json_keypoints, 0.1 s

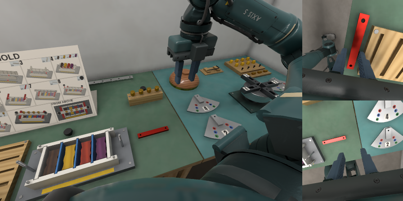R 328 -309 239, 0 -1 -100, -27 -96 1, 36. L 348 321 24, 0 -1 -100, 96 -26 1, 27. Base. Camera 99 -44 465, 61 -39 -69, -53 -85 0
{"right": {"points": [327.9, -308.3, 358.5, 335.0, -282.6, 238.2, 320.2, -336.4, 238.8]}, "left": {"points": [347.7, 322.5, 144.5, 370.6, 315.0, 24.6, 325.6, 327.2, 24.3]}, "base": [0.0, 0.0, 0.000]}

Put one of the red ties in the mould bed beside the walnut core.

{"right": {"points": [327.9, -308.2, 358.3, 335.0, -282.5, 238.0, 320.1, -336.3, 238.6]}, "left": {"points": [347.6, 322.5, 134.5, 370.6, 315.0, 14.6, 325.5, 327.2, 14.3]}, "base": [-0.1, 0.2, 0.000]}
